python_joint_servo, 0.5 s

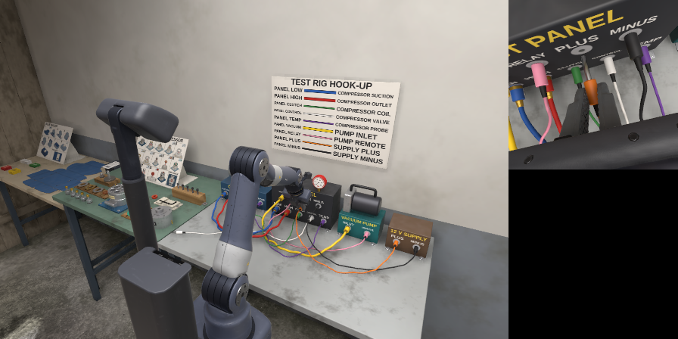R joints -1 30 84 -1 37 2, 621 5 938, 49 -1 -87, -1 -100 0, 13. Torso joints 410. Base. Camera -466 -441 1643, 77 49 -41, 52 -85 -3
arm.servo_j([-0.012, 0.521, 1.460, -0.019, 0.651, 0.033])
arm.gripper.move(0.013)
torso.move(0.410)
base.move(0.000, 0.000, 0.000)

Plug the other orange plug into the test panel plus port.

arm.servo_j([-0.012, 0.553, 1.406, -0.019, 0.683, 0.032])
arm.gripper.move(0.000)
